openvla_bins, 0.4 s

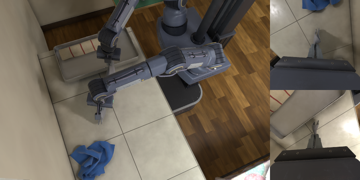R -132 -139 1191, -8 39 92, 99 12 3, 5. L -159 82 1097, -7 38 92, -99 -13 -3, 5. Base. Camera 1230, 7 -38 -92

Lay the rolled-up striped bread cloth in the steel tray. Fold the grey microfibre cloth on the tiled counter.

140 134 140 128 124 133 15 138 134 140 130 125 132 16 128 128 128
